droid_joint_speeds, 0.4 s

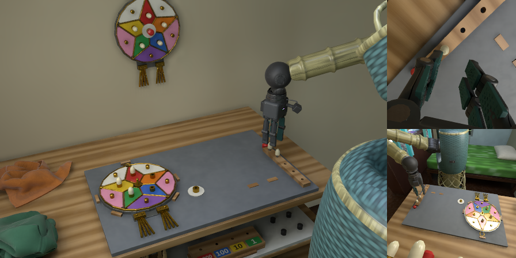R joints 134 52 47 119 -70 -73 38, 631 -256 895, 0 2 -100, -28 96 1, 38. Torso joints 487. Camera -221 667 1626, 72 -49 -49, -58 -81 -3

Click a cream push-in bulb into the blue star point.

[0.02, 0.11, -0.04, 0.05, -0.06, -0.02, -0.03, 0.66, 0.002]
